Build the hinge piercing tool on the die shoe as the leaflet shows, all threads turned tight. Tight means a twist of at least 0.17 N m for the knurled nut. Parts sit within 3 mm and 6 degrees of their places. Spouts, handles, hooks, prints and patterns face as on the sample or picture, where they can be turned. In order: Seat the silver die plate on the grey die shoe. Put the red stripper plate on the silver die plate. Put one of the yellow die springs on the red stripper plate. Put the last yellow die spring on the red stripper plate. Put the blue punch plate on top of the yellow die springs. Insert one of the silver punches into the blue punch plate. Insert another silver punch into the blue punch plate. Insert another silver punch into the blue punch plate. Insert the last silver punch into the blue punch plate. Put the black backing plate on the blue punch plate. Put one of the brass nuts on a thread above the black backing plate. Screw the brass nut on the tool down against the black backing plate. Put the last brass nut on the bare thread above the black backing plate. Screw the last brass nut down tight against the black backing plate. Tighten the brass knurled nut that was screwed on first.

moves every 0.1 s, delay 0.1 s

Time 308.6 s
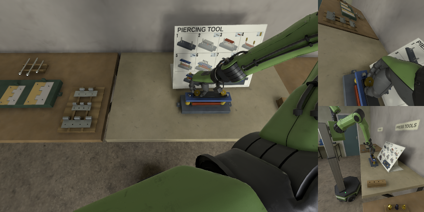C560 R546639354506600496429507570023t515526624i524565626m506564626r490540566e594529315

Rt500504499i500496499m500498499
Rt502516496i499491497m499492497r500500498
Rt503527491i498485495m499486494r500500497
Rt503530489i497483494m499485493
R500500499500503501500t503524492i497485495m500488495r500500497
R500500499500510502500t503521493i498487496m500489496r500500497
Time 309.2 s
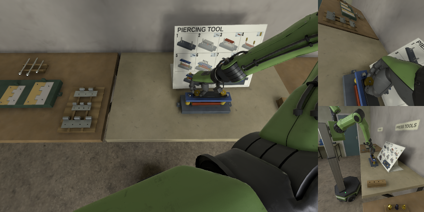C560 R546639354506600496429507570019t514529624i524563626m506562625r490540563e594529315

R500500500501515502500
R500500500501516501500t505524491i498485495m499487494r500500497
R500500500501516501500t507528490i497484494m498485493
R500500500502516501500t508530488i496483494m498483492r500501497
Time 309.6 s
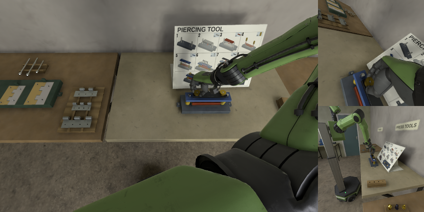C560 R545639354503600496442504581019t512529624i525562626m507563625r490540560e594529315

R501500499502517501500
R500500500502517501500t509530488r500501498
R500500500502517501500i497482493r500501499
R500500500503517501500
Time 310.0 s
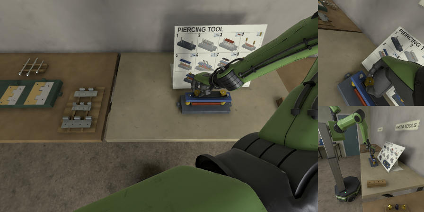C560 R546639353500600498463502593018t512529624i524563626m505563625r490541557e592529317

R500500500503516501500r499501499
R500500499503516502500
R500500499504517503500
R501500499504517504500t511530488
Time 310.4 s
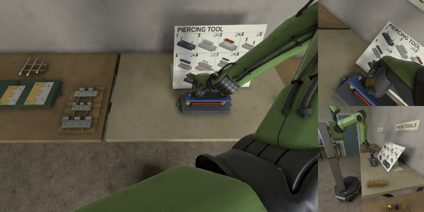C560 R546639353498600503489496599018t511529623i524562626m505563625r489543556e584528323

R501500500503513504500
hold
Rt513530488
hold
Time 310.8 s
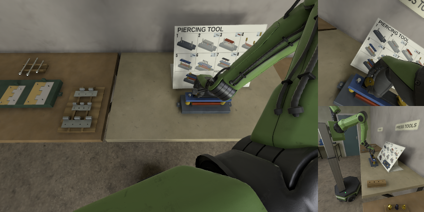C560 R546639353494600507503493600018t511530623i525562626m505563625r489543556e582529324

hold
Rt507515496i498490497m501491497
Rt499500500i500499500m501500500
Rt500499500i500501500m500501500
Rt500498500i500503500m499502500
R499500500t501497500i499504500m499504500
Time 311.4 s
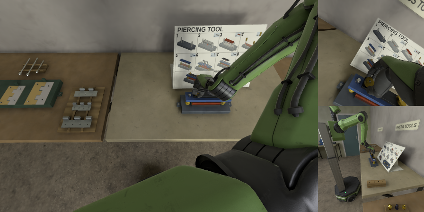C560 R546639354494600507503493600022t510527624i525564626m505564626r489543556e582529324

Rt502493500i499509500m500508500r500499502
Rt504493500r500499505
Rt503497501i499504500m501504500r501499505
Rt502500501r501499506
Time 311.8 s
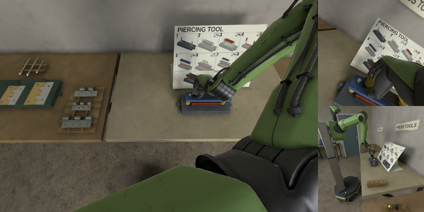C560 R546639353494600508503493600035t512521624i524572626m505571626r489542558e581529325

Ri500500499r500499505
R500500500499496499500t501501500r500499504
R500500500497489496500
R500500501496484495500r500500501
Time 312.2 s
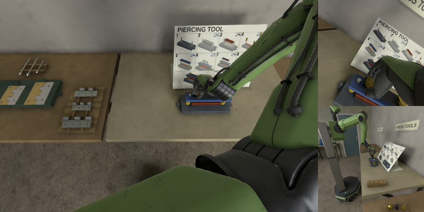C560 R546639353495600507501493600036t514521625i524572625m506572626r490540565e582528324

R500500501496482496500r500500501
R500499501496482497500
R500499500497482498500
R500499500497482499500
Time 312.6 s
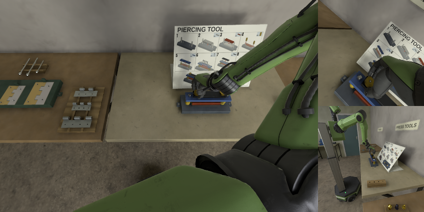C560 R546639354500600500473500596036t515522624i524573625m506572626r490540566e590529319

R499500500497482499500
R499500501498482499500
R500500501498482499500
R500499500499487500500
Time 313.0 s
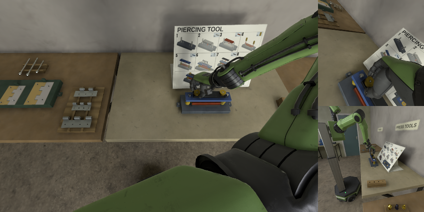C560 R546639354502600497448504586036t515522624i524573625m506572626r490540566e594529316

R500499500500494500500
hold
hold
hold
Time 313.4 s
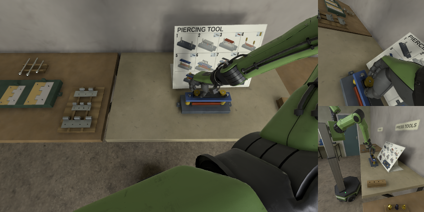C560 R546639354503600497441504581036t515522624i524573625m506572626r490540566e595530315

Rt500505500i500496500m501494499
hold
Ri500496500m500494500
Rt500504500i500496500m500495500
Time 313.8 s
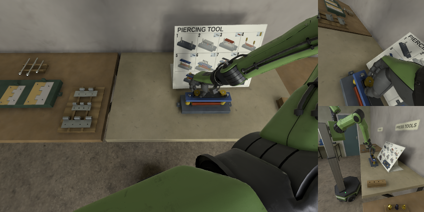C560 R546639354503600496441504581029t515525624i524570625m506568625r490540566e595530315

Rt500504500i500496500m500495500
Rt500504500i500496500m500500499
Rt500501499i500501500m500499499
Rt502516495i499494498m500492497r500500499
Rt503527490i498488496m499486495r500500497
Rt502524492i498489497m499487495
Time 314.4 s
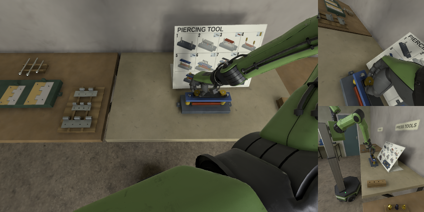C560 R546639354503600496441505581021t515529624i524566625m506565625r490540566e595530315

R499500500500504500500t503527490i498488496m499486494r500500497
R500500500501511500500r500500497
R500500500501516501500i498488496m500488495
R500499500502518501500r500500497
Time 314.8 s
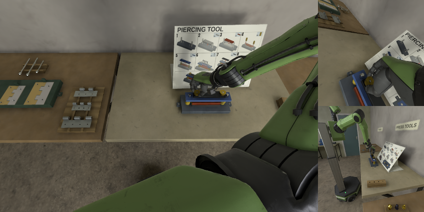C560 R546639354502600497450504586018t514530624i524565625m505563625r490540561e594529316

R500500500502518501500t505530488i497486496m500486494r500501497
R500500500502518501500t507533486i497484495m500484493
R499500500503518501500t508536483i497482494m500484492r500501498
R500500500504518502500t510536483i497482493r500501498
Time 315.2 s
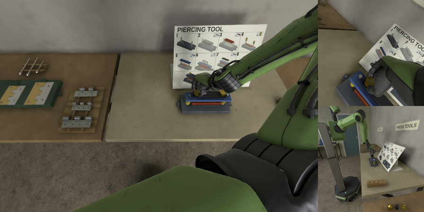C560 R546639354500600501477499597017t510531623i524564625m507562625r490541558e588528320

R500500500504518503500m499483492
R500500500504518505500t513536483r500501499
R500500500503514504500
R500500500502507502500
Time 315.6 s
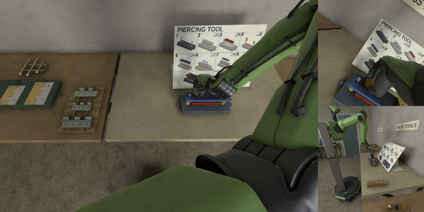C560 R546639354495600506499494600016t507532623i524563624m507563625r490542556e584528323

Rt517535483m498481490r500501499
hold
Rt518535483m497481490
Rt510519494i498492497m498490496
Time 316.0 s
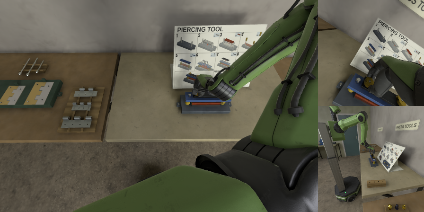C560 R546639354494600508503493600016t507532623i524563624m509563625r490543555e582529324

Rt499500500i500499500m499500500r500499501
Rt499498500i500501500m501502500
Rt500498500i500503500m501503500
Rt501497500i500504500m501504500
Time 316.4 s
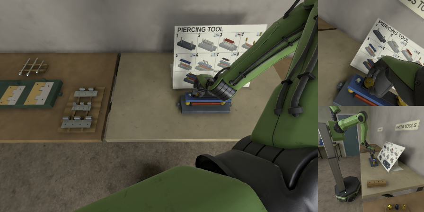C560 R546639354494600508503493600020t506529623i525564625m508565625r490543556e582529324

Rt503492500i500508500m500507500r500499502
Rt507488501i500508501m499508500r500499505
Rt507492501i499505501r500498506
Rt505497501m499503500r500499506
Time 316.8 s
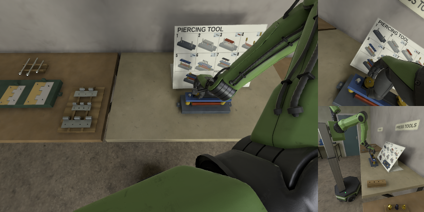C560 R546639354494600508503493600037t511520623i525573625m508573625r490541560e582529324

Rt503500501i499501500m499501500r500499505
hold
hold
R499500500498493498500
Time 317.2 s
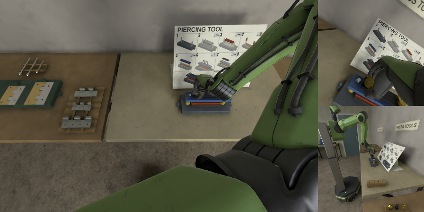C560 R546639354494600508503493600040t515519625i523574625m507574625r490540566e582529324

R498500500496487496500
R499499500496484496500
R500499500497484496500
R500499501497484497500
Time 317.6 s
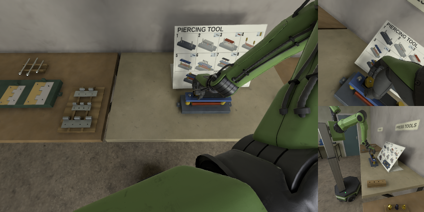C560 R546639353498600502484498599040t515519625i523574625m506574625r490540566e585528322

R500500501497484498500
R500500501497484499500
R500500500498484500500
R500499500498484500500
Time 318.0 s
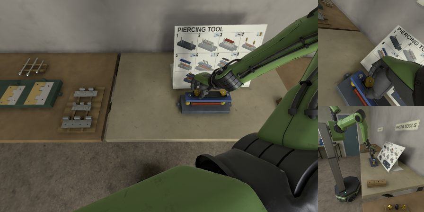C560 R546639354501600498462502592040t515519625i523574625m506574625r490540566e591529318

R500499500499485500500
R499500500499485499500
R499500500499484498500
R499500500499484498500
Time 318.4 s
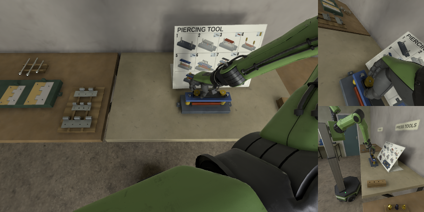C560 R546639353503600497441504581040t515519625i523574625m506574625r490540566e595530315

R499499501499485498500
R500500500499491499500
hold
R500500499
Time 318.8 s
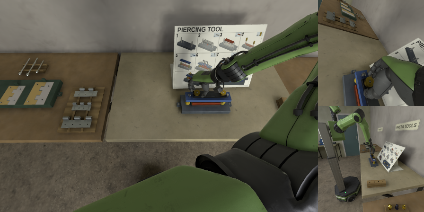C560 R546639354506600496429507570040t515519625i523574625m506574625r490540566e594529315

R500500500500500500500
Rt500505500i500496500m500496500
R499500500t500506500i500495500m500495500
Rt500506500i500495500m500495500
Rt500505500i500495500m500495500
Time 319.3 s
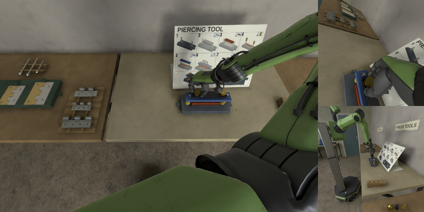C560 R546639354506600496429507570032t515524625i523570625m506570625r490540566e594529315

Rt500505500i500495500m500495500
Rt500505500i500495500m500495500
R500500500t500500499i500494500m500495500
Rt501507498i500496499m500497499
Rt502521493i499491497m499491496r500501498
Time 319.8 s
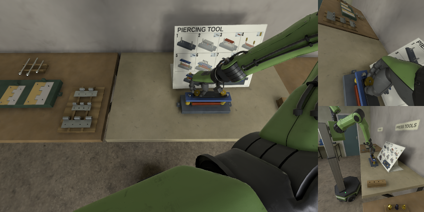C560 R546639354506600496429507570023t515527625i524565626m507565626r490540566e594529316

Rt504534487i498485494m499485493r500500497
R500500500500501500500t504536484i497483493m499484492r500500497
R500500500500507501500i497482494m499483492r500500497
R500500501501513502500t503534485r500500497
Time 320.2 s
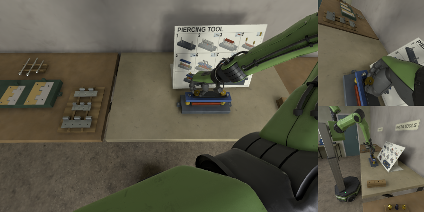C560 R546639353505600496430507571019t516530624i524564625m506564625r490540563e594529315

R500499501501516502500r500500497
R501500501501516501500t505534485m500482492r500501497
R501500501502516500500
R500500501502517500500i497483493r500501497
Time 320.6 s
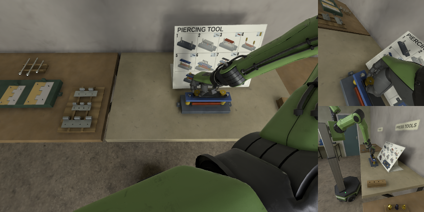C560 R546639353502600497449504586018t512531624i525563625m505564625r490541559e594530316

R500500501502517501500
R501500501502517501500
R501500501502516501500t511533486r500501499
R501500501503517501500t513533485
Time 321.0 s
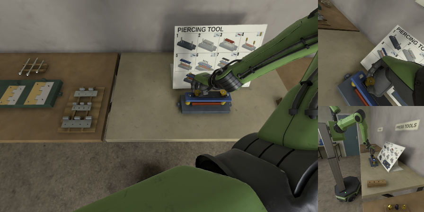C560 R546639353500600499469501595016t509532623i526562625m505564625r490542556e592529318

R501500501504517502500
R501500501504517503500
R501500501504517504500t516533485i495483493m500482491
R501500501504516504500
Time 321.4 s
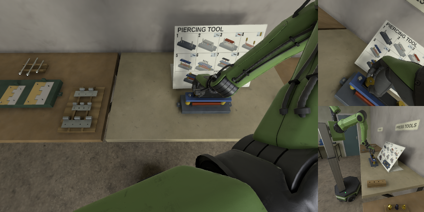C560 R545639353497600504491496600016t508532623i526562625m505565625r490543556e586528322

R501500501503510503500
Rt518533485i494483493m499481491
hold
R502500502501501500500
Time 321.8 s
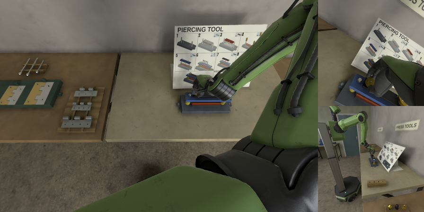C560 R545639353494600507503493600016t509532623i526562625m506565625r490543556e582528325

Rt514526490i496486495m500485494
Rt504510497i499495498m500495498
R501500501t499500500i501500500m500501500
Rt498499499i501501499m500504500
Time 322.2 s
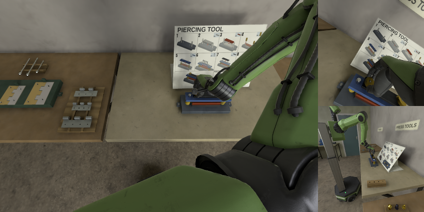C560 R545639354494600508503493600020t511529624i525564625m506564625r490543556e581529325

Rt498498499i500502499m500505500
Rt499498499i500503499m500505500
Rt502490500i499510500m500509500r500498504
Rt504491501i499508501m500506500r500499505
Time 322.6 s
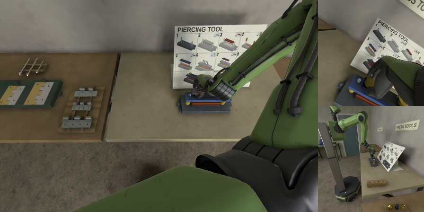C560 R546639353494600508504493600027t509526623i526567624m506570625r490543556e581529325

R500500500t504494501r500500506
Rt503499501r500499506
Ri499500500
Rr500499503
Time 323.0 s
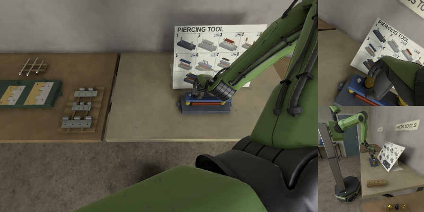C560 R546639353494600508504493600040t514519624i524574625m506575625r490541564e581529325

Rt501500500
Rt501500500r500500501
hold
R500499500
R500495500e500495500
R500487500e499487501
R500479500e501480499
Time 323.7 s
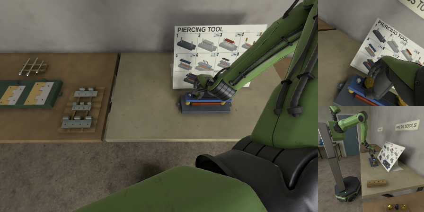C560 R546639353494600508504492600040t515519624i524574625m506575625r490540566e582529324

R499473500e506477496
R499472499e506476496
R500473500e504477497
R500476500e501477499
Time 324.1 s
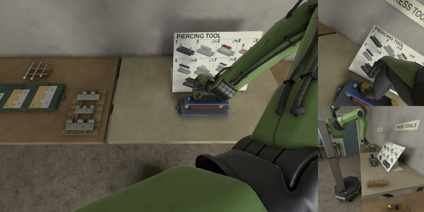C560 R545638353493599508503492600040t515519624i524574625m506575625r490540566e583528323

R500481500e494478504
R499489500e491485506
hold
R500501500
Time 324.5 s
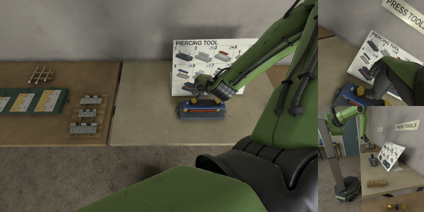C560 R545639353494600508504492600040t515519624i524574625m506575625r490540566e581529325

hold
hold
hold
hold
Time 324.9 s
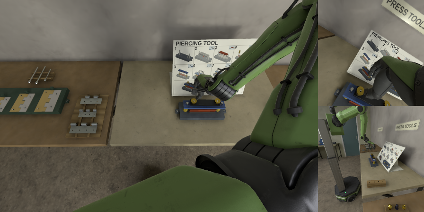C560 R545639353494600508504493600040t515519624i524574625m506575625r490540566e581529325

hold
hold
hold
hold
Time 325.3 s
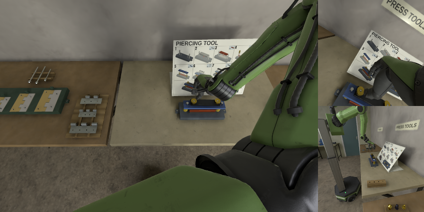C560 R546639353494600508504493600040t515519624i524574625m506575625r490540566e582529325

hold
hold
hold
hold
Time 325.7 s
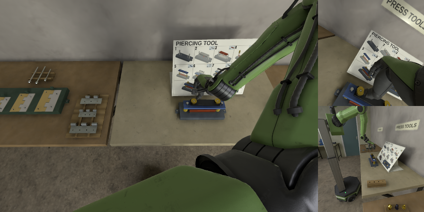C560 R546639353494600508504493600040t515519624i524574625m506575625r490540566e582529325

hold
hold
hold
hold
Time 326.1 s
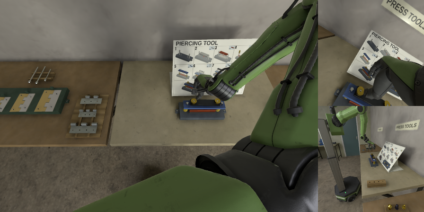C560 R546639353494600508504493600040t515519624i524574625m506575625r490540566e581529325

done
